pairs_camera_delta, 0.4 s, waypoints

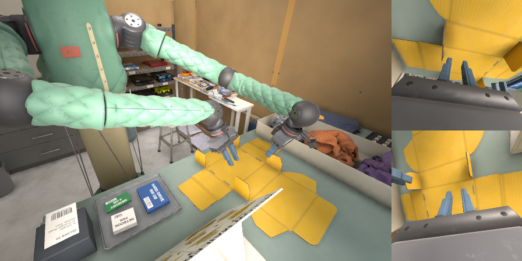R 143 113 696, 45 85 29, -72 53 -45, 22. L 307 91 742, -26 70 66, -76 28 -59, 24. Base. Camera 560, 0 -86 -51

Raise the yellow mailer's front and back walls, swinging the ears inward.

R: position x=-95 y=-34 z=+64 rotation rx=-21.6 ry=+7.9 rz=-4.9 grip=+7 | L: position x=+25 y=-11 z=+17 rotation rx=+18.9 ry=-4.8 rz=+10.6 grip=+4 | base forward=+0 left=+0 turn_left=+0.0
